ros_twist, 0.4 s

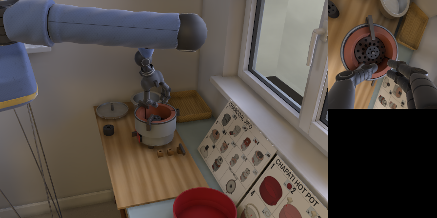R 722 -104 1007, 35 7 -93, 94 1 35, 24, tips 0 -24 177, 15 22 178, -15 22 178. Camera -97 -1410 1847, 47 73 -50, 84 -54 1

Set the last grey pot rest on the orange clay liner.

twist: {linear: {x: 0.047, y: -0.251, z: -0.088}, angular: {x: 0.05, y: -0.03, z: -0.46}}
gripper: {position: 0.024}
thumb: {thumb_x: 0.000, thumb_y: 0.000, thumb_z: 0.000}
index: {index_x: 0.000, index_y: 0.000, index_z: 0.000}
middle: {middle_x: 0.000, middle_y: 0.000, middle_z: 0.000}
